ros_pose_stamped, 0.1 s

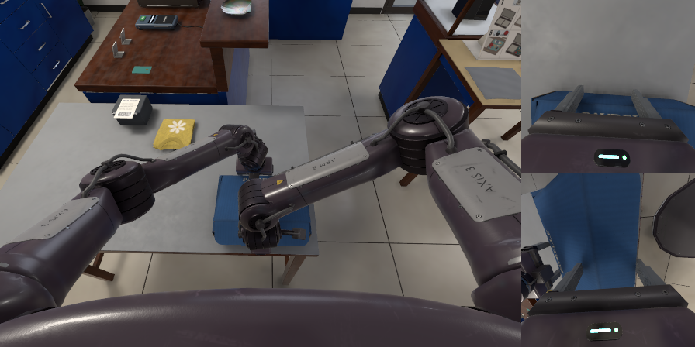R 368 -2 125, 37 0 -93, -93 1 -37, 96. L 587 18 65, 30 -1 -95, -2 -100 0, 89. Base. Head 0 57. Camera 126 0 791, 54 0 -84, 0 -100 0
right_pose: {position: {x: 0.3683, y: -0.0022, z: 0.1247}, orientation: {x: -0.690, y: 0.699, z: -0.134, w: 0.134}}
right_gripper: {position: 0.0959}
left_pose: {position: {x: 0.5874, y: 0.0181, z: 0.0649}, orientation: {x: 0.988, y: -0.009, z: 0.152, w: 0.002}}
left_gripper: {position: 0.0895}
base: {forward: 0.0000, left: 0.0000, turn_left: 0.000}
head: {pan: -0.001, tilt: 1.000}

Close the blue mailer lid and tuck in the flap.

right_pose: {position: {x: 0.3739, y: -0.0021, z: 0.1237}, orientation: {x: -0.684, y: 0.697, z: -0.152, w: 0.152}}
right_gripper: {position: 0.0948}
left_pose: {position: {x: 0.5853, y: 0.0174, z: 0.0641}, orientation: {x: 0.988, y: -0.011, z: 0.151, w: 0.003}}
base: {forward: -0.0001, left: -0.0001, turn_left: 0.000}
